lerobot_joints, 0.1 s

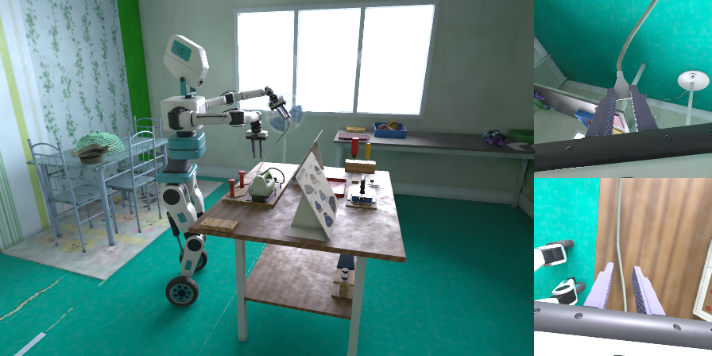R joints 91 3 -97 78 -88 75 4, 468 77 124, 4 13 -99, 94 -33 0, 34. L joints 101 51 -93 47 -106 64 -104, 694 589 299, 56 31 -77, -83 31 -47, 26. Torso joints 385. Base. Camera 479 -2008 679, 2 95 -32, 100 -2 0
{"right_j1.pos": 91.4, "right_j2.pos": 3.2, "right_j3.pos": -97.3, "right_j4.pos": 78.5, "right_j5.pos": -87.7, "right_j6.pos": 75.4, "right_j7.pos": 4.5, "right_grip.pos": 26, "left_j1.pos": 101.2, "left_j2.pos": 51.0, "left_j3.pos": -92.7, "left_j4.pos": 47.2, "left_j5.pos": -106.4, "left_j6.pos": 63.6, "left_j7.pos": -104.5, "left_grip.pos": 20, "t1.pos": 385.1, "forward.pos": 0.0, "left.pos": 0.0, "turn_left.pos": 0.0}

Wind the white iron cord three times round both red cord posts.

{"right_j1.pos": 89.7, "right_j2.pos": -5.8, "right_j3.pos": -97.1, "right_j4.pos": 68.0, "right_j5.pos": -88.3, "right_j6.pos": 74.5, "right_j7.pos": 3.0, "right_grip.pos": 26, "left_j1.pos": 101.3, "left_j2.pos": 51.1, "left_j3.pos": -92.8, "left_j4.pos": 47.5, "left_j5.pos": -106.5, "left_j6.pos": 63.5, "left_j7.pos": -104.3, "left_grip.pos": 13, "t1.pos": 385.2, "forward.pos": 0.0, "left.pos": 0.1, "turn_left.pos": 0.0}
